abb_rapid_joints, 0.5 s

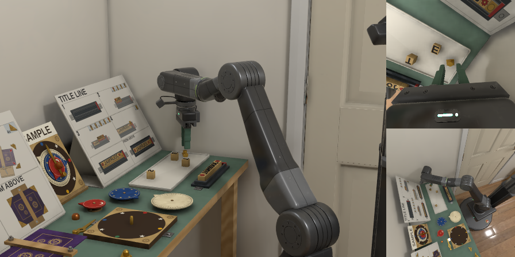R joints 40 45 46 0 90 112, 503 -450 49, 0 0 -100, 47 -88 0, 28. Torso joints 204. Base. Camera -9 1354 584, 25 -94 -25, -97 -26 0
MoveAbsJ [39.5,44.6,45.6,0.1,89.6,112.3], vmax, fine, tool0;
g_MoveTo 27.7;
Set_torso [203.7];
Set_base [0.0,0.0,0.0];

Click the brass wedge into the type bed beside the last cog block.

MoveAbsJ [39.6,45.1,47.9,0.1,86.8,112.2], vmax, fine, tool0;
